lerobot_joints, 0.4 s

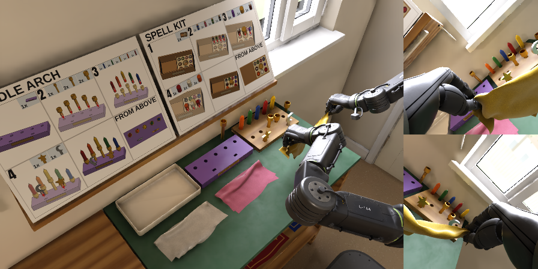R joints 126 38 -120 124 54 -67 98, 527 -106 212, 25 0 -97, 97 -1 25, 0, tips 12 38 104, 18 42 106, 3 41 107, -11 38 102, -24 40 92. L joints 116 47 -109 126 51 -72 88, 527 133 212, 26 0 -97, -97 1 -26, 0, tips 13 -34 105, 18 -41 105, 3 -39 105, -10 -38 102, -24 -39 92. Torso joints 650. Base. Camera 120 905 1091, 53 -45 -72, -65 -76 0
{"right_j1.pos": 125.9, "right_j2.pos": 37.7, "right_j3.pos": -120.5, "right_j4.pos": 123.9, "right_j5.pos": 54.3, "right_j6.pos": -66.5, "right_j7.pos": 97.7, "right_grip.pos": 0, "right_thumb_x.pos": 12.1, "right_thumb_y.pos": 37.5, "right_thumb_z.pos": 103.7, "right_index_x.pos": 18.4, "right_index_y.pos": 42.5, "right_index_z.pos": 105.6, "right_middle_x.pos": 2.5, "right_middle_y.pos": 41.0, "right_middle_z.pos": 106.6, "right_ring_x.pos": -11.0, "right_ring_y.pos": 38.0, "right_ring_z.pos": 101.7, "right_little_x.pos": -23.6, "right_little_y.pos": 40.0, "right_little_z.pos": 91.9, "left_j1.pos": 115.5, "left_j2.pos": 47.0, "left_j3.pos": -109.0, "left_j4.pos": 125.6, "left_j5.pos": 50.8, "left_j6.pos": -71.6, "left_j7.pos": 87.5, "left_grip.pos": 0, "left_thumb_x.pos": 13.0, "left_thumb_y.pos": -33.6, "left_thumb_z.pos": 104.7, "left_index_x.pos": 18.2, "left_index_y.pos": -41.4, "left_index_z.pos": 105.3, "left_middle_x.pos": 2.9, "left_middle_y.pos": -39.0, "left_middle_z.pos": 105.3, "left_ring_x.pos": -10.4, "left_ring_y.pos": -38.3, "left_ring_z.pos": 102.5, "left_little_x.pos": -23.5, "left_little_y.pos": -39.4, "left_little_z.pos": 92.0, "t1.pos": 650.4, "forward.pos": 0.0, "left.pos": 0.0, "turn_left.pos": 0.0}

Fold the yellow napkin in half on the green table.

{"right_j1.pos": 125.5, "right_j2.pos": 39.2, "right_j3.pos": -120.9, "right_j4.pos": 128.1, "right_j5.pos": 53.1, "right_j6.pos": -68.1, "right_j7.pos": 99.9, "right_grip.pos": 0, "right_thumb_x.pos": 18.9, "right_thumb_y.pos": 75.5, "right_thumb_z.pos": 76.7, "right_index_x.pos": 14.2, "right_index_y.pos": 17.7, "right_index_z.pos": 91.7, "right_middle_x.pos": 5.6, "right_middle_y.pos": 25.4, "right_middle_z.pos": 96.9, "right_ring_x.pos": -11.0, "right_ring_y.pos": 37.9, "right_ring_z.pos": 101.6, "right_little_x.pos": -23.5, "right_little_y.pos": 40.0, "right_little_z.pos": 91.9, "left_j1.pos": 116.2, "left_j2.pos": 47.4, "left_j3.pos": -111.3, "left_j4.pos": 129.6, "left_j5.pos": 49.6, "left_j6.pos": -72.5, "left_j7.pos": 91.7, "left_grip.pos": 0, "left_thumb_x.pos": 19.7, "left_thumb_y.pos": -74.8, "left_thumb_z.pos": 75.9, "left_index_x.pos": 14.3, "left_index_y.pos": -16.3, "left_index_z.pos": 90.3, "left_middle_x.pos": 5.1, "left_middle_y.pos": -26.9, "left_middle_z.pos": 97.4, "left_ring_x.pos": -10.4, "left_ring_y.pos": -38.5, "left_ring_z.pos": 102.5, "left_little_x.pos": -23.4, "left_little_y.pos": -39.9, "left_little_z.pos": 91.7, "t1.pos": 650.9, "forward.pos": 0.0, "left.pos": -0.1, "turn_left.pos": 0.0}
